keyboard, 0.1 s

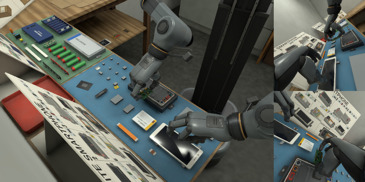R 24 546 486, 0 100 -1, -80 0 -60, 26, tips 18 17 108, 27 76 109, 6 44 69, -13 41 62. L 134 531 313, -33 94 8, 91 34 -23, 60, tips 17 -8 124, 27 -84 125, 6 -85 124, -13 -41 67. Camera 604, 0 74 67, 100 1 0

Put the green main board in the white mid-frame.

R> d15 f4 w6 x15
